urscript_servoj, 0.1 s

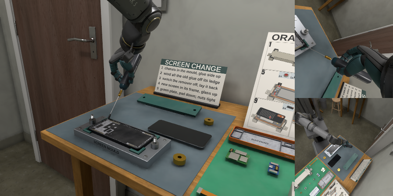R joints 13 48 50 77 5 48 -104, 537 269 122, 36 15 -92, -38 92 0, 21, tips 12 22 104, 20 55 105, 5 56 106. Torso joints 514. Base. Camera 255 -271 286, 52 78 -34, 83 -55 2
servoj([0.2349, 0.8380, 0.8676, 1.3389, 0.0879, 0.8387, -1.8227])
rq_move(189)
set_thumb([0.012, 0.022, 0.104])
set_index([0.020, 0.055, 0.105])
set_middle([0.005, 0.056, 0.106])
set_torso([0.514])
set_base([0.000, 0.000, 0.0000])

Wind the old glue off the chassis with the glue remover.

servoj([0.2519, 0.8116, 0.8839, 1.3492, 0.1006, 0.8508, -1.8177])
rq_move(236)
set_thumb([0.014, 0.038, 0.099])
set_index([0.018, 0.048, 0.103])
set_middle([0.005, 0.047, 0.102])
set_base([0.000, 0.000, 0.0001])
